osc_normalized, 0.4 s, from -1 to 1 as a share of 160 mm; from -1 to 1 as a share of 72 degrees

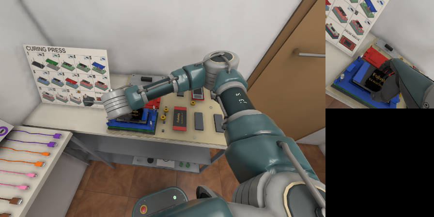R 488 23 93, 3 5 -100, 93 -37 1, 67, tips 15 6 124, 21 87 125, 4 87 125, -13 87 122, -27 83 110. Base. Head -17 53. Camera 125 -22 573, 57 -18 -80, -29 -96 0

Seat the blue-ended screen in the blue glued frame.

[0.003, 0.006, -0.085, -0.002, 0.003, -0.022, -0.07, 0.008, 0.002, 0.000, 0.000, 0.000, 0.000, 0.000, 0.000, 0.000, 0.000, 0.000, 0.000, 0.000, 0.000, 0.000, 0.000, 0.000, 0.000, 0.000, 0.000]
